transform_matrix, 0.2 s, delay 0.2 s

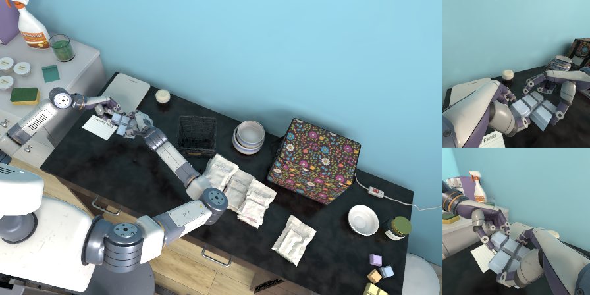R 590 -11 126, 3 66 -75, 96 20 20, 71, tips 27 1 124, 21 89 125, 5 86 125, -10 43 56, -22 42 51. L 609 51 139, -23 -61 -75, -92 38 -3, 22, tips 24 -19 125, 14 -68 124, 6 -45 63, -10 -42 56, -22 -42 51. Base. Camera -58 -425 1290, 48 1 -88, 20 -98 9
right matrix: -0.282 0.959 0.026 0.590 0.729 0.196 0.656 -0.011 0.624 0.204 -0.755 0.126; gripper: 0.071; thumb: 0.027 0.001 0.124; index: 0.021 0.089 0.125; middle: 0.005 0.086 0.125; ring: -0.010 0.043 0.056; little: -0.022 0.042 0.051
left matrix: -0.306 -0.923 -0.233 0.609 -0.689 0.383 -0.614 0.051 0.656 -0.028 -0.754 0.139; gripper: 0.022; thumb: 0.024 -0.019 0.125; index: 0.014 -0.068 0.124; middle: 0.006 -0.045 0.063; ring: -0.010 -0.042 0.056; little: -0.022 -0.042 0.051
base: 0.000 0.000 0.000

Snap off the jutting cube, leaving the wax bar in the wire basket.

right matrix: -0.319 0.947 0.029 0.590 0.723 0.224 0.654 -0.013 0.613 0.230 -0.756 0.125; gripper: 0.056; thumb: 0.008 0.038 0.120; index: 0.023 0.073 0.125; middle: 0.007 0.074 0.122; ring: -0.010 0.042 0.056
left matrix: -0.355 -0.872 -0.337 0.605 -0.658 0.489 -0.572 0.051 0.664 0.018 -0.748 0.140; gripper: 0.006; thumb: 0.013 -0.051 0.114; index: 0.021 -0.035 0.112; ring: -0.011 -0.043 0.056
